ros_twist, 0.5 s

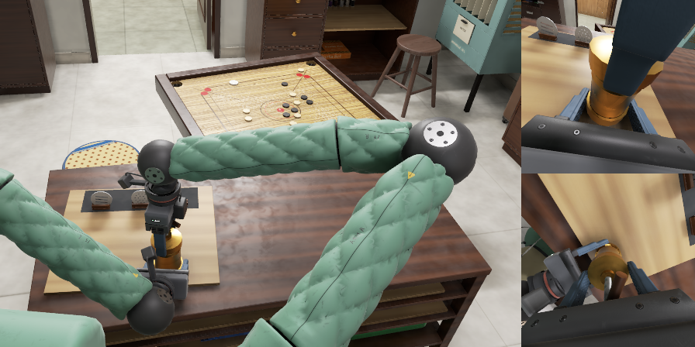R 552 -263 112, 0 0 -100, 90 -44 0, 67. L 551 -263 26, 85 -31 -42, -34 -94 0, 67. Camera -200 -153 904, 72 -30 -63, -34 -94 7

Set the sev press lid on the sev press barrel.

right_twist: {linear: {x: 0.001, y: -0.001, z: -0.001}, angular: {x: 0.00, y: 0.00, z: -2.13}}
right_gripper: {position: 0.057}
left_twist: {linear: {x: 0.000, y: 0.000, z: 0.000}, angular: {x: 0.00, y: 0.00, z: 0.00}}
left_gripper: {position: 0.057}
